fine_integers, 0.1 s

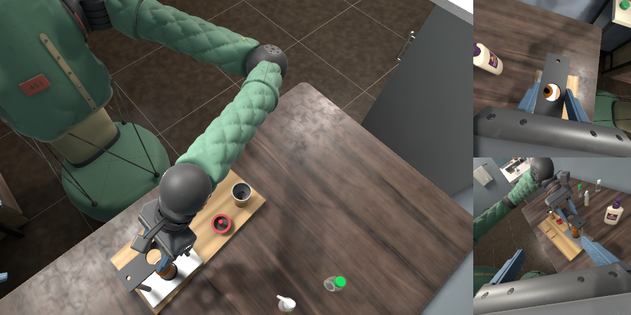R 573 -282 1099, 34 75 -57, 85 -50 -17, 110. L 738 -130 949, -5 -55 -83, -100 9 0, 49. Camera 944 -103 1614, -31 34 -89, 74 67 0
57311,-28196,109869,-20994,-10742,-9676,11000,73764,-13007,94868,17858,-19623,5398,4856

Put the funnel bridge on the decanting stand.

57280,-28151,109912,-20998,-10756,-9693,11000,74180,-13545,93695,17922,-19581,5484,4193
